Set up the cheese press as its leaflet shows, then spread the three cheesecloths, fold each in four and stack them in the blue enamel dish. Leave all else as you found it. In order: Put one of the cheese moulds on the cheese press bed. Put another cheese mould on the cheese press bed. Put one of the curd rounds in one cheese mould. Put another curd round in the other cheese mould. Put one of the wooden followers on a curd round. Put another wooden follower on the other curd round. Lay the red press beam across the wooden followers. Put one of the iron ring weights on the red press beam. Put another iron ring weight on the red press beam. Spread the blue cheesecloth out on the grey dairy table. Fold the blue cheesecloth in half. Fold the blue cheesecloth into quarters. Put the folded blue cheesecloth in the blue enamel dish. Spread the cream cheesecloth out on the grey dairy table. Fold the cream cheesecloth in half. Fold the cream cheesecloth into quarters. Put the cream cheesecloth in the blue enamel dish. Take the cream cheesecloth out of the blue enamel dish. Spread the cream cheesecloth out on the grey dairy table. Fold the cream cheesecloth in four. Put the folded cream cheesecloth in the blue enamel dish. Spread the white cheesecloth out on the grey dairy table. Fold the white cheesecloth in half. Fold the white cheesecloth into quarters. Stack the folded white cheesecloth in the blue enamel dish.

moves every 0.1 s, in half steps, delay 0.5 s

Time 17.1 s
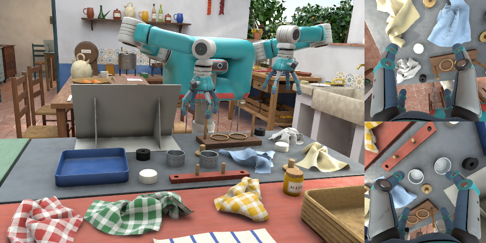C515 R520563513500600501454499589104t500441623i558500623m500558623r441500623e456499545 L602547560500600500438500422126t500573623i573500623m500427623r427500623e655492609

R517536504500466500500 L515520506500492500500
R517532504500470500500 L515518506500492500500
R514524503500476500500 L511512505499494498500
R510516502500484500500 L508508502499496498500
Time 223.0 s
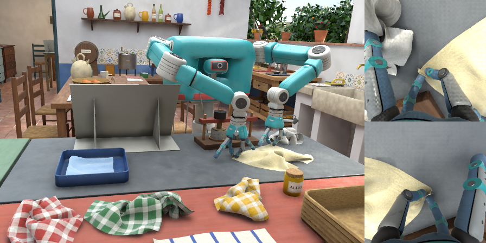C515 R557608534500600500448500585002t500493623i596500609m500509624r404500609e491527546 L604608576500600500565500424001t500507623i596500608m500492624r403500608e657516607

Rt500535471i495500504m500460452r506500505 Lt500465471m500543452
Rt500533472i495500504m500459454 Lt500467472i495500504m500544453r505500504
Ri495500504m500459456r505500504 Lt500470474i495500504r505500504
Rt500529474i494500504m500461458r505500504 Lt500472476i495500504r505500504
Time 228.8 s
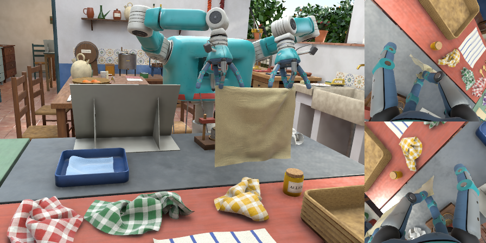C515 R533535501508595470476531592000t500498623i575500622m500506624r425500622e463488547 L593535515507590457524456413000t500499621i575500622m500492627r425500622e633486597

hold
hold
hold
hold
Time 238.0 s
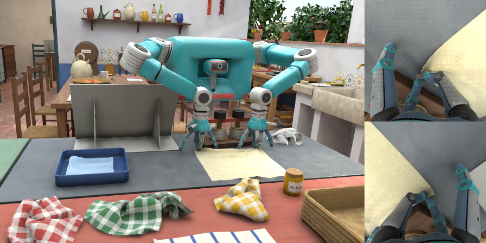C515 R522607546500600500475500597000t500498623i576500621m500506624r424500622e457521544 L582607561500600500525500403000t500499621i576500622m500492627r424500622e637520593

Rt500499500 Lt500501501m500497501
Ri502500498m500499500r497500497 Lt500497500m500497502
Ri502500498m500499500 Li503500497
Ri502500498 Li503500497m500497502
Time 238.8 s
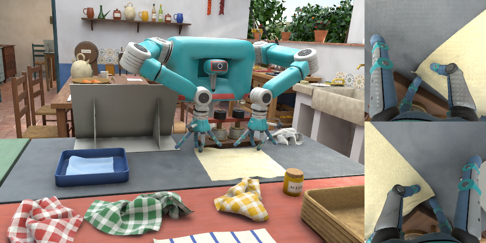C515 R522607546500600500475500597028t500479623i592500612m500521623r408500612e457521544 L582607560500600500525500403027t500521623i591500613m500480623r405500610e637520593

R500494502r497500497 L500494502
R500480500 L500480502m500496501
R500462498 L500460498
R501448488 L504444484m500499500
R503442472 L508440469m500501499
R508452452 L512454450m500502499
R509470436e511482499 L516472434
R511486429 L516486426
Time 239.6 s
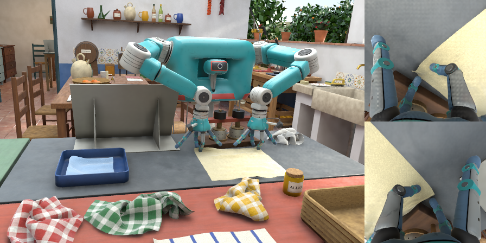C515 R522605546500600500475500597028t500479623i592500612m500521623r407500612e457518544 L582605560500600500525500403030t500521623i591500613m500478624r405500610e638517594

R511496429 L516496426498498500500
R510506434500498500500 L516506434496498499500
R510510443 L512508441494498499500
R509510457498498500500 L509508455
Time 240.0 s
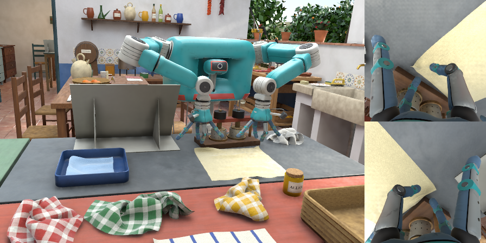C515 R523594539500600500475500597028t500479623i592500612m500521623r407500612e457513544 L584595552500600500525500403029t500521623i591500613m500478623r405500610e636514593

R505506470 L508506469496500499500
R501502486 L504502484
hold
hold
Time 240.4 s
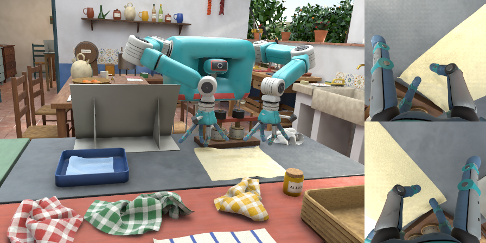C515 R526595523500600501474499597028t500479623i592500612m500521623r407500612e462515543 L588595536500600499526499403029t500521623i591500613m500479623r405500610e629518590

hold
R500506500 L500506502
R500516500 L500518502
R500528502 L500530502
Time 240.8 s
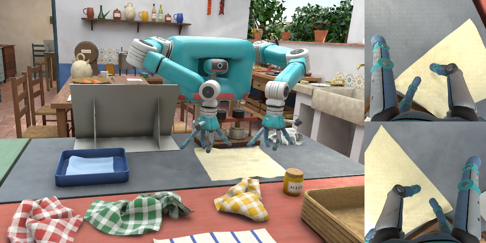C515 R527596518500600501474500596028t500479623i592500612m500521623r407500612e463517543 L589596530500600497526497404029t500521623i591500613m500479623r405500610e626520589

R501536502 L500534502
R501536502 L500534502
R500530502 L500530502
R500524502 L500524502
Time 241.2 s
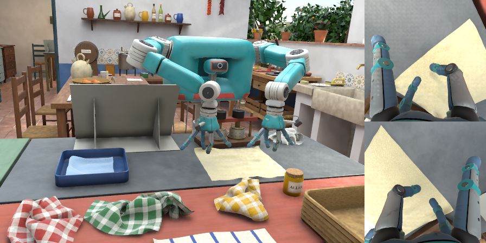C515 R527598518500600500474500596028t500479623i592500612m500521623r407500612e464518543 L589598530500600497526497404029t500521623i591500613m500479623r405500610e626521589

R500516502 L500516502
hold
R500500502 L500500502
L500500502
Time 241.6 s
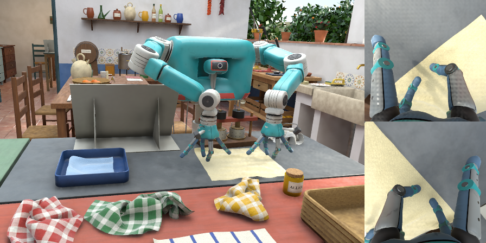C515 R527606518500600500474500596028t500479623i592500612m500521623r407500612e465523543 L589606530500600497526497404029t500521623i591500613m500479623r405500610e624526589

hold
Rt500503501m500497501 Lt500496500i505500495m500504500r499500499
Rt500504500m500496500 Lt500495500
Rt500504500m500496500 Lt500495500m500504500
Rt500505500m500495500 Lt500495500m500504501
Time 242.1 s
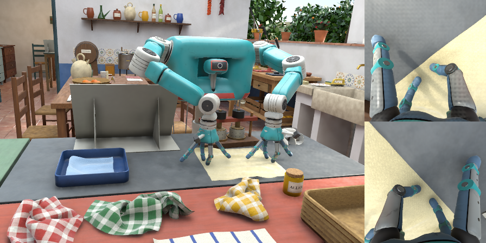C515 R527608518501600500474500596028t500479623i592500612m500521623r407500612e466524543 L589608530500600497526497404028t500521623i591500613m500480623r405500610e623528589

Rt500504500m500496500 Lt500495500m500503501r498500498
Rt500504500m500496500 Lt500495500m500504501
Rt500504500m500496500 Lt500495500m500504500
Rt500504500m500496500 Lt500495500m500504500
Rt500504500m500496500 Lt500495500m500504500
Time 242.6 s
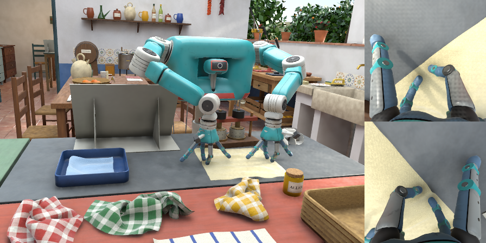C515 R527608518501600500474500596019t500484623i592500612m500516623r407500612e466524543 L589608530500600497526497404017t500515623i592500612m500484622r406500610e623528589

Rt500504501m500496501 Lt500495500m500504501
Rt500504501m500496501 Lt500495499m500504500
Rt500504500m500496500 Lt500494499m500505500
Rt500505500m500495500 Lt500493499m500507500
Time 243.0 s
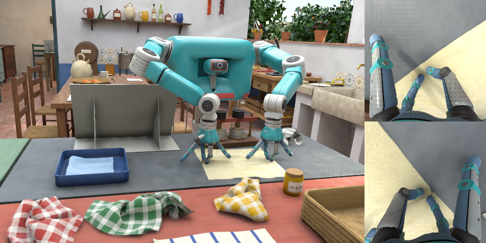C515 R527608518501600500474500596008t500490623i592500612m500511623r407500612e466524543 L589608530500600497526497404006t500509623i592500612m500489623r406500611e623528589

Rt500506500m500493502 Lm500505501
Rt500507496m500490495 Lt500493496m500509495
Rt500521486i502500499m500473480r499500499 Lt500480486i502500498m500526480r501500500
R498506500t500533474i499500501m500460462r501500501 Lt500470476i499500501m500537463r503500502
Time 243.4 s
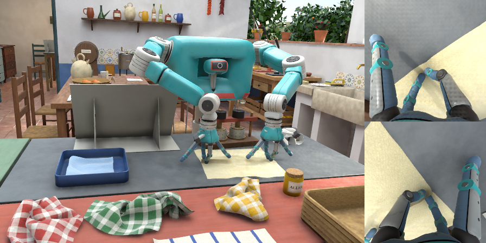C515 R527608518501600500474500596000t500494624i592500612m500508624r407500612e466524543 L589608530500600497526497404000t500505624i592500612m500492624r406500611e623528589

Rt500535471i496500503m500456457r504500503 Lt500469473i497500503m500540458r505500504
Ri494500504r504500503 Li496500503m500539459r504500503
Ri494500504r505500503 Li496500503r503500502
Ri494500504r505500503 Li496500503r502500501
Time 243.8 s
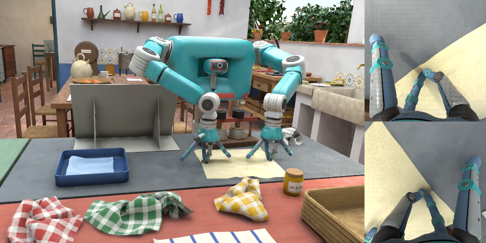C515 R527608518501600500474500596000t500494625i593500612m500506625r408500612e466524543 L589608530500600497526497404000t500503624i592500612m500495624r406500611e623528589

Ri494500504m500457456r505500503
Ri494500503r506500503 Lr499500499
Ri495500503r506500503
Ri496500502r506500503 L500498500r497500498
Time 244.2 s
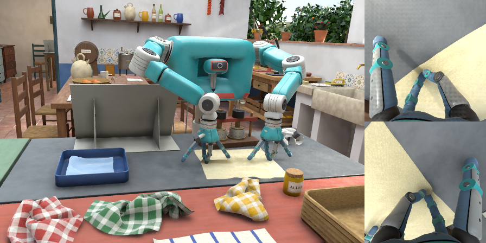C515 R527608518501600500474500596000t500494625i587500616m500505625r412500615e466524543 L589608530500600496526497404000t500502623i588500615m500496624r414500617e623528589

R498496500i496500502r506500503 L500490500
R498484500i497500501 L500480500
R498470500t500532472 L500466500
R498458500500500500500i498500501 L500458502
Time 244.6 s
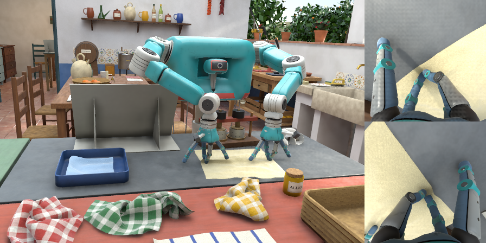C515 R527608518501600500474500596000t500494625i581500619m500505625r419500619e466524543 L589608530500600496526497404000t500502623i585500617m500496624r419500620e623528589

R500458502 L500458502
R500462502 L500464502
R500470500 L500470502t500489492i501500499m500519488r496500497
R502478500 L498478501i503500498r494500496
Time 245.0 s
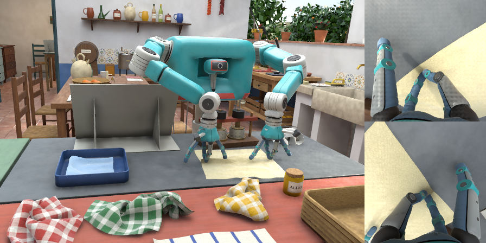C515 R527605517500600500474500597000t500497624i577500621m500505625r424500622e465522543 L589605530500600497526497404000t500502623i585500618m500495624r418500620e624525589

R500488502 L498488501t500491493i499500500m500516489r498500499
Li497500502m500517489r501500501
Lt500492494i494500503m500514491r504500502
Lt500496496i494500503m500508495r504500502
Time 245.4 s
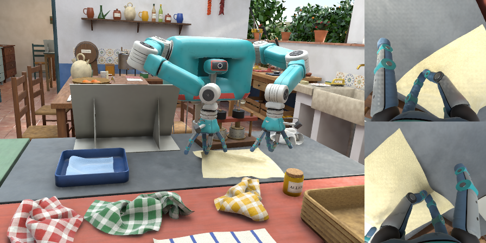C515 R527597517500600500474500596000t500497624i576500622m500505625r425500622e464518543 L589597530500600496526496404000t500502623i585500618m500495624r418500620e626521589

Lt500498498i498500501m500504497r500500499
L497504497500502500500t500503499i504500498m500498499r494500497
L494514492502506500500t500513500i511500493m500487500r489500493
L494520492502510500500t500519500i512500492m500480500r486500490
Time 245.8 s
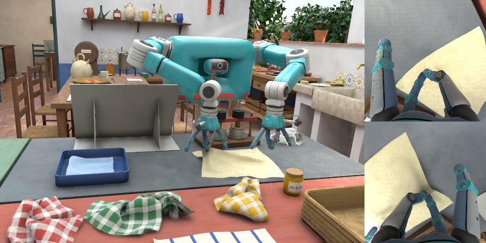C515 R527596517500600500474500596000t500497624i576500622m500505625r425500622e464517543 L589596530500600497526497404000t500504623i582500619m500496624r418500620e626520589

L496518493502510500500r489500491
L497510495i506500495r493500494
L498502500t500503500m500495500
Li503500497r498500498
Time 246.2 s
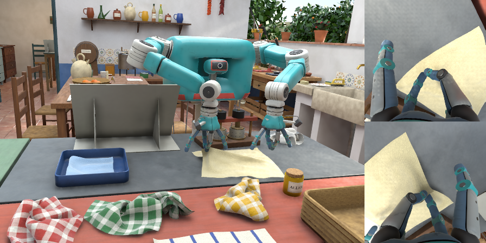C515 R527596517500600500474500596000t500497624i576500622m500505625r425500622e464517543 L588598529500600497525497403002t500509622i584500618m500493623r415500618e624521589

Lt500499500
L500500500i504500497m500501500
L500512500
L498526500
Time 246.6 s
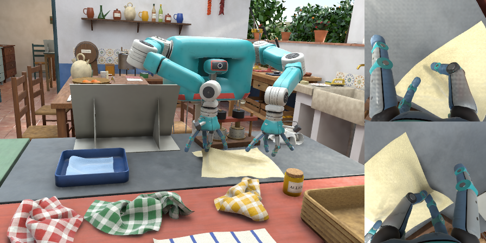C515 R527596517500600500474500596000t500497624i576500622m500505625r425500622e464517543 L587601528500600498520498402035t500524623i591500613m500476623r405500609e622524589

L498534500t500499500i503500497
L498532500i503500497
R500496502 L498518500
L500504502i502500498
Li503500497
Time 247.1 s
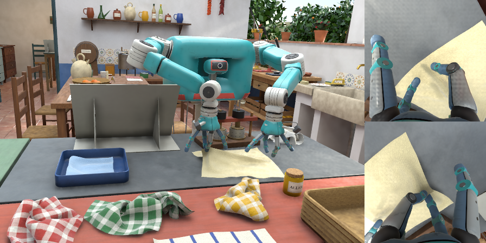C515 R527596517500600500474500596000t500497624i576500622m500505625r425500622e464517543 L587603528500600498520498402033t500523623i593500612m500476623r404500608e620526589

Lt500496499i502500498m500505499r501500501
Lt500493497i500500499m500510496r503500503
Lt500491497i497500502m500511496r505500504
Lt500485493m500520490r505500504
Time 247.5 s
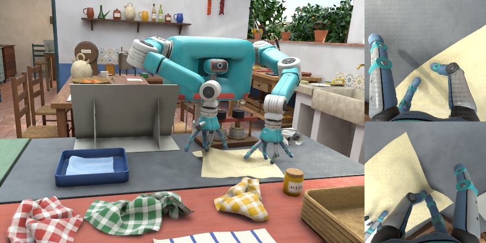C515 R527596517500600500474500596000t500497624i576500622m500505625r425500622e464517543 L587608527500600498520498402031t500523623i593500611m500478622r404500608e618530589

Lt500479487i498500501m500527480r505500504
Lt500480486i499500500m500527479r505500504
Lt500484489m500522483r506500504
Li501500499r506500504
